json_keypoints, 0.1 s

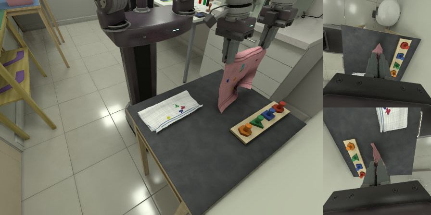R 496 40 998, 15 7 -99, -99 1 -15, 8. L 493 245 997, 9 0 -100, 100 -1 9, 8. Base. Camera 762 -396 1256, -56 37 -74, 53 85 2
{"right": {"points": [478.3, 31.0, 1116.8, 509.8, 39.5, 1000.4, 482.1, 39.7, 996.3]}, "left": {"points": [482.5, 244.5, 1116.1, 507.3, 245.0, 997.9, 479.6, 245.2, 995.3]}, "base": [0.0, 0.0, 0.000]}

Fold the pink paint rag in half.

{"right": {"points": [496.9, 25.9, 1150.4, 536.0, 38.4, 1037.0, 512.1, 38.7, 1031.5]}, "left": {"points": [505.3, 243.1, 1149.3, 534.2, 244.3, 1032.2, 509.7, 244.5, 1028.8]}, "base": [-0.1, 0.1, 0.000]}
